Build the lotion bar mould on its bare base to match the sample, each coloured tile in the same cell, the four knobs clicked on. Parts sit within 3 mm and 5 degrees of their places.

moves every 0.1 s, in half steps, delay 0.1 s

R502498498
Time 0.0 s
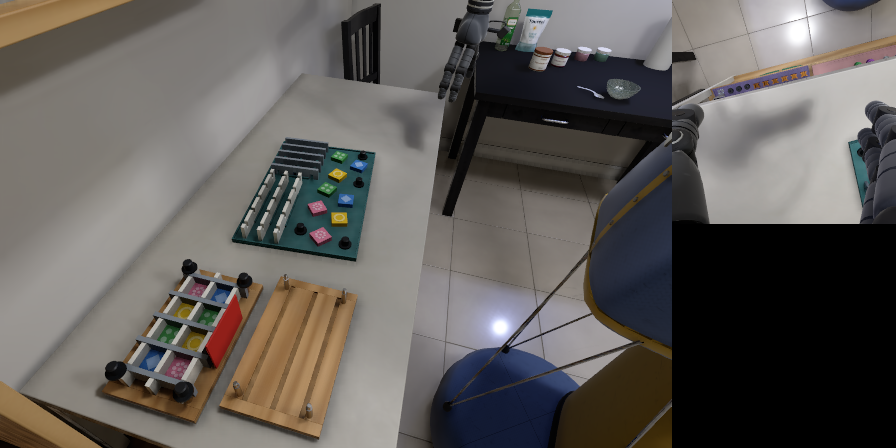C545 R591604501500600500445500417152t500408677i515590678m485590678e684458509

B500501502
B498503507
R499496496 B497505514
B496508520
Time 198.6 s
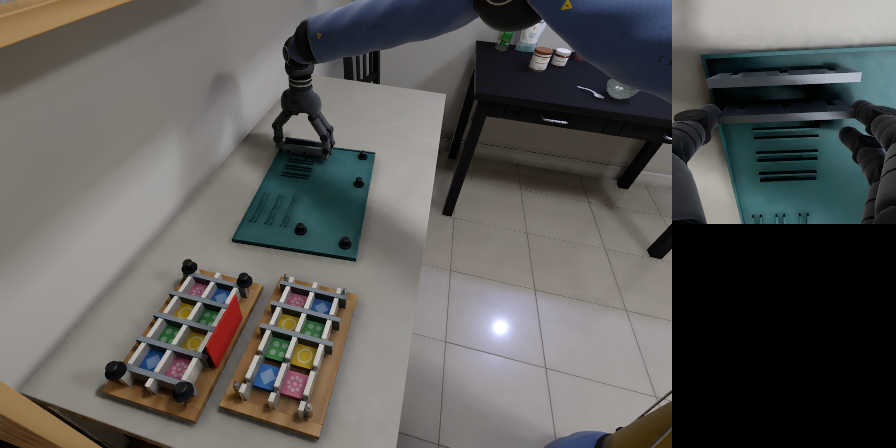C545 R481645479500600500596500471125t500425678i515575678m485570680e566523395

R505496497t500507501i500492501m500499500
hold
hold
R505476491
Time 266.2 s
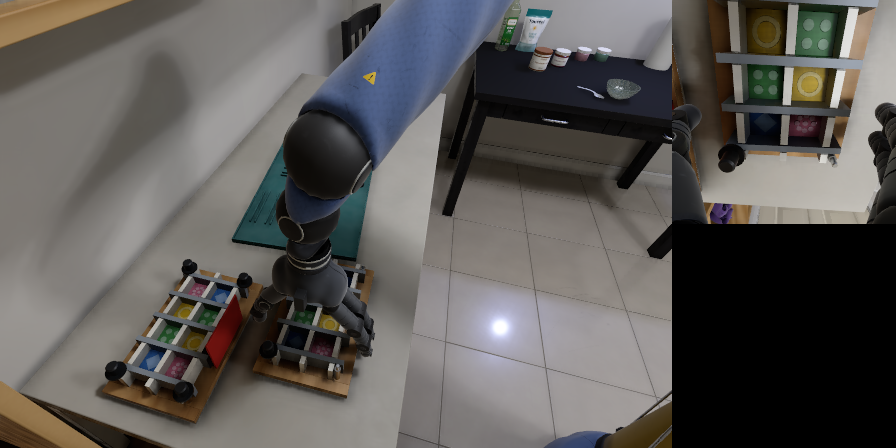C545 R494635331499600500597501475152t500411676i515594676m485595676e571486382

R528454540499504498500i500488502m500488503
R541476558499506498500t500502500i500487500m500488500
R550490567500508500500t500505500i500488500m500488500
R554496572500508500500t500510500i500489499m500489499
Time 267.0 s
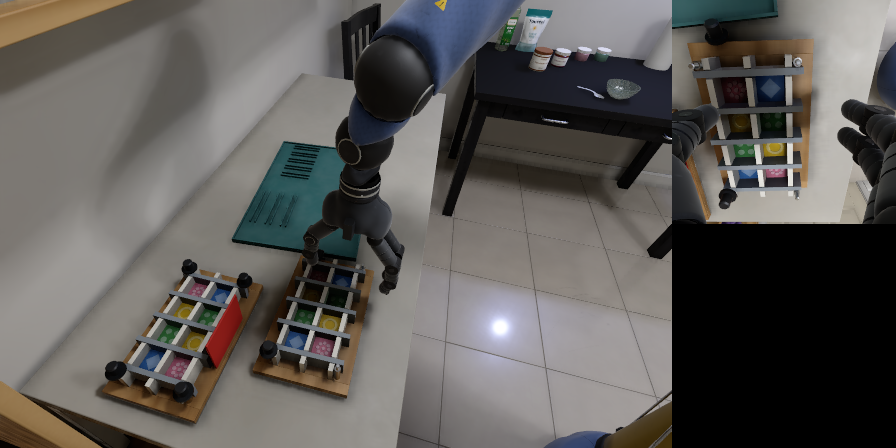C545 R514630359500600500593500464115t500426677i515562678m485564678e594472391

R552498571500508500500t500508500i500488500m500488500
R547508562500506500500t500509500i500488500m500488500
R537518549500506500500t500510500i500488500m500488500
R520528528t500511500i500488500m500488500
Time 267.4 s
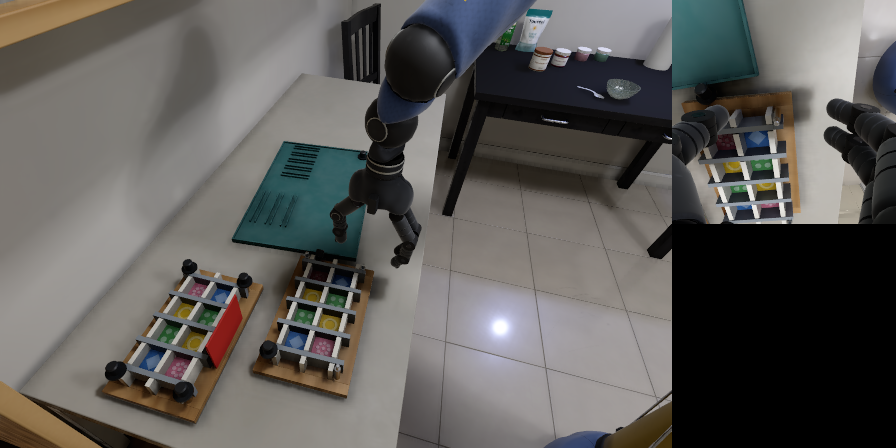C545 R523631371500600499592500460093t500435677i515549678m485552678e602469394

R510532511t500511500i500488500m500488500e483528510
R503520501t500510500i500488500m500488500e484524508
R502504499t500510500i500488500m500488500
Rt500512500i500488500m500488500
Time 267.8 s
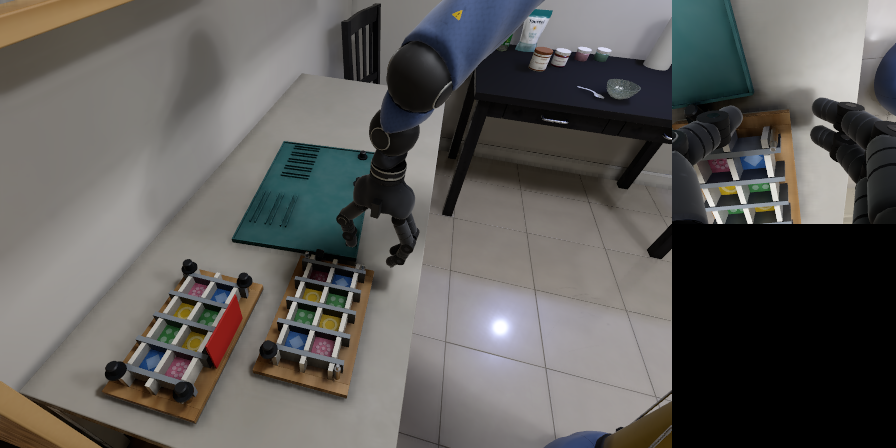C545 R525637374500600499591500459065t500448677i515535678m485537678e602472396

Rt500512500i500495500m500489500
Rt500512500i500495500m500495500
Rt500512500m500496500
Rt500513500
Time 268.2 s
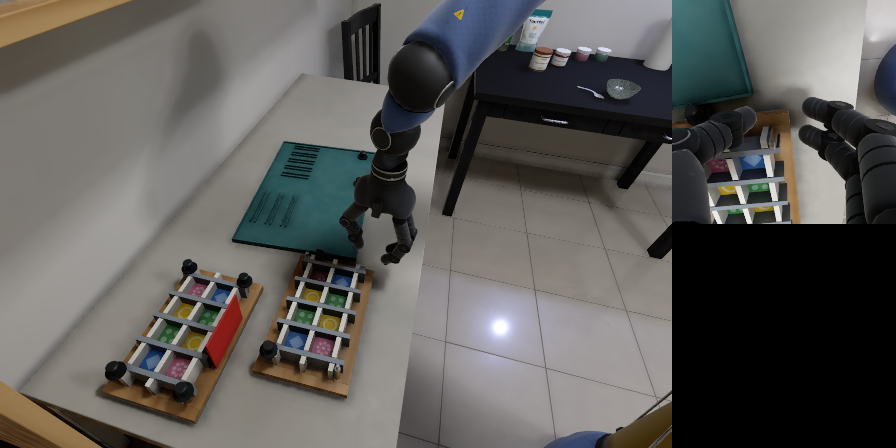C545 R525637374500600500591500459041t500463677i515526678m485526678e602472396

Rt500503499i500497499m500496499
Rt500509497i500492498m500492498
Rt500503499i500498500m500498500
Rt500509498i500496499m500496499
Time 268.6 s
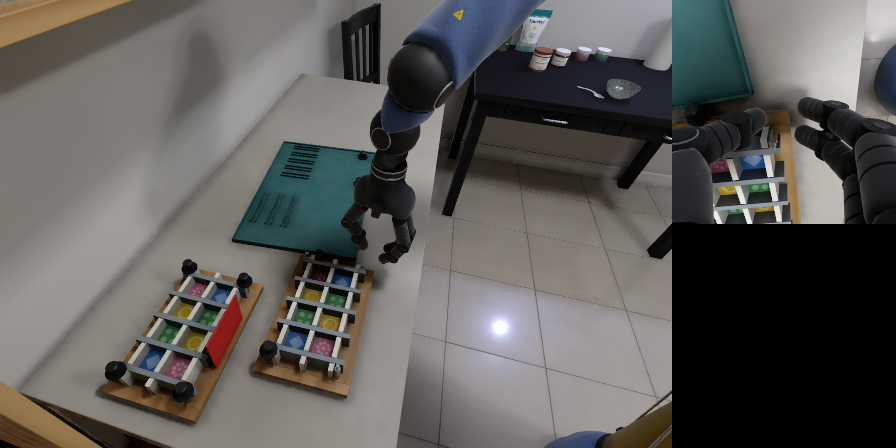C545 R525637374500600500591500459023t500474675i515520677m485520677e602472396

Rt500500501i500504501m500504501
Ri500504501m500504501
Rt500497502
hold
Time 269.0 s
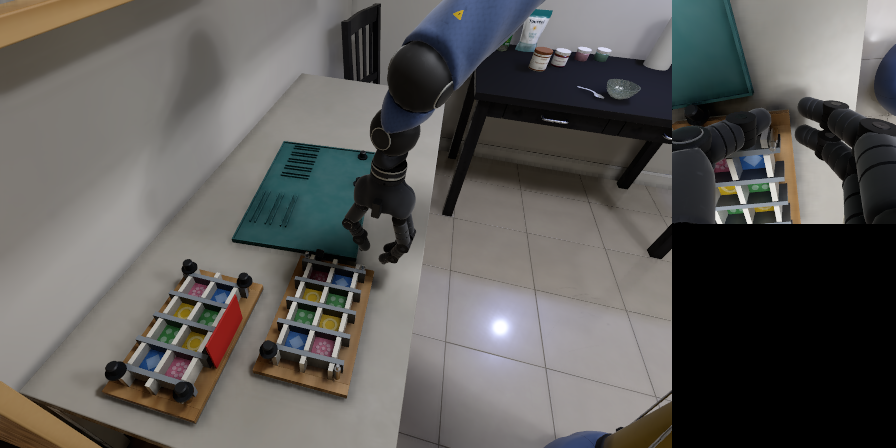C545 R525637374500600500591500459026t500475676i515523678m485523678e602472396

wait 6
R501498497
hold
hold
hold
R501518497
R501540497
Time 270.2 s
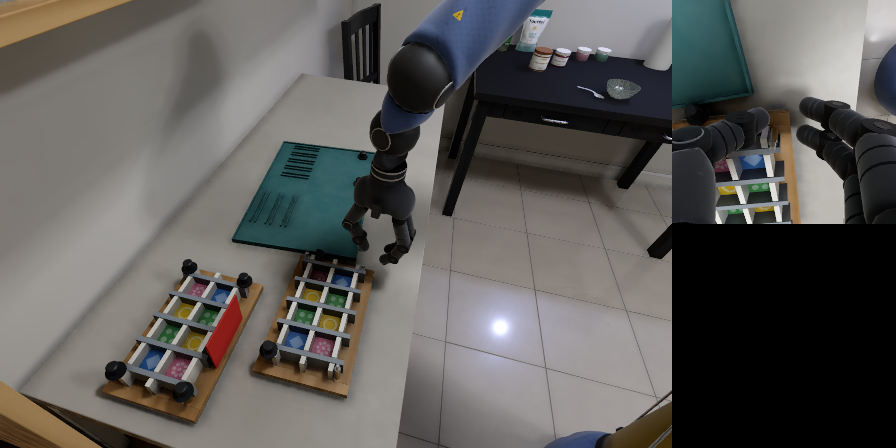C545 R525637374500600500591500459028t500474677i515524678m485524678e602472396

R499548498
R499544498502502499500
R501534497
R498522496
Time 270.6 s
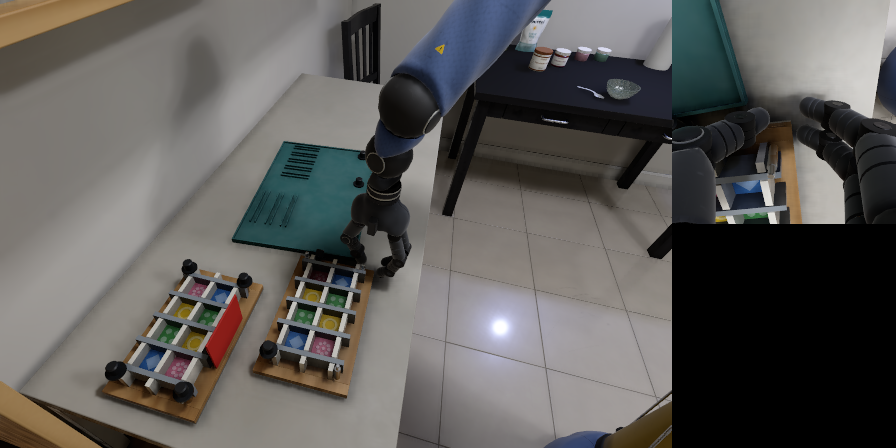C545 R524649374501600500591499458028t500474677i515524678m485524678e595480397

R494510492
R488502488
R486498485
R488498484t500499500
